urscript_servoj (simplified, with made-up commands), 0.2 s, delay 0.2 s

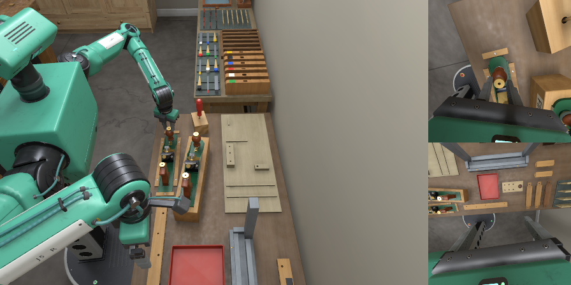R joints 13 118 10 118 126 -96 29, 376 -438 523, 0 0 -100, 0 -100 0, 110. L joints 66 68 -98 131 63 -74 128, 379 294 98, 0 1 -100, 87 -49 0, 32. Torso joints 688. Base. Camera 497 -705 1116, 7 65 -76, 99 -12 -1
right: servoj([0.2332, 2.0627, 0.1660, 2.0572, 2.1935, -1.6824, 0.5046])
right: rq_move(0)
left: servoj([1.1603, 1.1806, -1.7089, 2.2800, 1.0968, -1.2986, 2.2371])
left: rq_move(182)
set_torso([0.688])
set_base([0.000, 0.000, 0.0000])

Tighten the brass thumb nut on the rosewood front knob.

right: servoj([0.2330, 2.0636, 0.1670, 2.0557, 2.1946, -1.6833, 0.5037])
left: servoj([1.1567, 1.1839, -1.7027, 2.2825, 1.0989, -1.3013, 2.5083])
left: rq_move(212)
set_base([0.000, 0.000, 0.0003])
